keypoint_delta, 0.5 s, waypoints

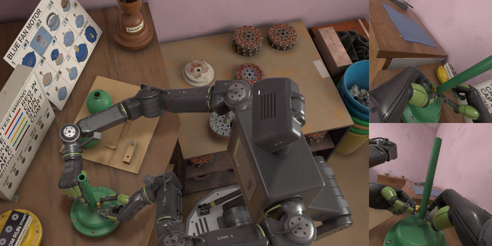R -273 1317 482, 39 67 -63, -22 -60 -77, 3, tips 16 34 124, 16 57 126, 6 45 62, -10 43 56, -22 41 51. L -224 1318 471, -92 27 28, 24 -18 95, 5, tips 15 -33 125, 15 -62 127, 7 -44 74, -10 -40 66, -21 -39 60. Base. Camera 1433, 2 86 51, 100 -3 0

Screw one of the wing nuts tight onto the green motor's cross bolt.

R500500500499497496501503503t504512496i501490497m500500500r500500500l501499501 L505499520489512454491484466t500501500i500504499m500500499r500499499l500500500 B500500500
